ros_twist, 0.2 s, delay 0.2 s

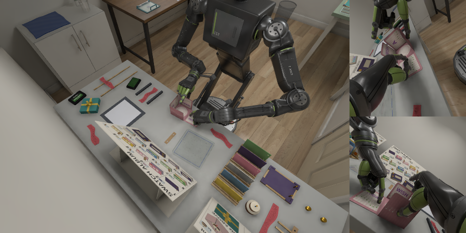R 442 34 87, 68 19 -70, 68 18 71, 68, tips 14 -9 123, 15 105 124, 6 44 74, -10 40 66, -21 39 59. L 447 154 3, 3 -8 -100, -20 98 -8, 0, tips 33 -78 95, 29 -111 121, 5 -40 64, -10 -37 58, -22 -38 54. Base. Camera 888 420 838, -38 -39 -84, -70 72 -3

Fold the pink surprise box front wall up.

right_twist: {linear: {x: 0.054, y: 0.009, z: -0.022}, angular: {x: 0.00, y: 0.00, z: 0.00}}
right_gripper: {position: 0.072}
right_thumb: {thumb_x: 0.000, thumb_y: 0.000, thumb_z: 0.000}
right_index: {index_x: 0.000, index_y: 0.000, index_z: 0.000}
right_middle: {middle_x: 0.000, middle_y: 0.000, middle_z: 0.000}
right_ring: {ring_x: 0.000, ring_y: 0.000, ring_z: 0.000}
right_little: {little_x: 0.000, little_y: 0.000, little_z: 0.000}
left_twist: {linear: {x: 0.000, y: 0.000, z: 0.000}, angular: {x: 0.00, y: 0.00, z: 0.00}}
left_gripper: {position: 0.000}
left_thumb: {thumb_x: 0.000, thumb_y: 0.000, thumb_z: 0.000}
left_index: {index_x: -0.001, index_y: 0.005, index_z: 0.003}
left_middle: {middle_x: 0.000, middle_y: 0.000, middle_z: 0.000}
left_ring: {ring_x: 0.000, ring_y: 0.000, ring_z: 0.000}
left_little: {little_x: 0.000, little_y: 0.000, little_z: 0.000}
cmd_vel: {linear: {x: 0.000, y: 0.000}, angular: {z: 0.00}}
